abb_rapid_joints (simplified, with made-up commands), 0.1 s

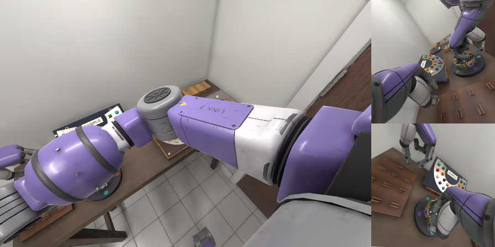R joints 94 -8 -97 91 40 -105 109, 407 135 51, -10 -9 -99, 96 -25 -7, 0, tips 18 36 106, 19 54 107, 7 44 65, -11 42 58. L joints 83 58 -68 77 121 -56 -72, 538 245 74, 7 -19 -98, -31 93 -20, 16, tips 15 -31 124, 24 -61 125, 6 -62 125, -10 -40 66. Torso joints 432. Base. Head -34 52. Camera 149 -42 508, 51 -34 -79, -56 -83 0
T_ROB_R: MoveAbsJ [94.0,-7.6,-96.6,90.8,40.3,-105.5,109.4], v10, fine, tool0;
T_ROB_R: g_MoveTo 0.0;
T_ROB_R: Set_thumb [17.7,36.2,105.7];
T_ROB_R: Set_index [19.0,53.7,107.1];
T_ROB_R: Set_middle [6.6,44.4,65.1];
T_ROB_R: Set_ring [-10.5,42.0,58.2];
T_ROB_L: MoveAbsJ [83.1,57.8,-68.4,77.5,121.2,-56.2,-72.1], v10, fine, tool0;
T_ROB_L: g_MoveTo 15.5;
T_ROB_L: Set_thumb [14.7,-31.3,124.0];
T_ROB_L: Set_index [23.9,-61.3,125.5];
T_ROB_L: Set_middle [6.1,-62.3,125.4];
T_ROB_L: Set_ring [-9.9,-40.0,65.7];
Set_torso [432.0];
Set_base [0.0,0.0,0.0];
Set_head [-33.8,51.8];

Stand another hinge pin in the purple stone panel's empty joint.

T_ROB_R: MoveAbsJ [93.5,-7.6,-97.0,90.2,39.8,-104.9,109.4], v30, fine, tool0;
T_ROB_R: Set_thumb [18.2,38.9,104.6];
T_ROB_R: Set_index [19.1,51.2,105.7];
T_ROB_R: Set_middle [6.6,44.5,65.2];
T_ROB_R: Set_ring [-10.6,42.1,58.1];
T_ROB_L: MoveAbsJ [83.1,57.7,-68.4,77.4,121.2,-56.3,-72.1], v10, fine, tool0;
T_ROB_L: g_MoveTo 15.6;
T_ROB_L: Set_thumb [14.6,-31.4,124.0];
T_ROB_L: Set_index [23.8,-62.0,125.5];
T_ROB_L: Set_middle [6.1,-62.2,125.4];
T_ROB_L: Set_ring [-9.9,-40.0,65.8];
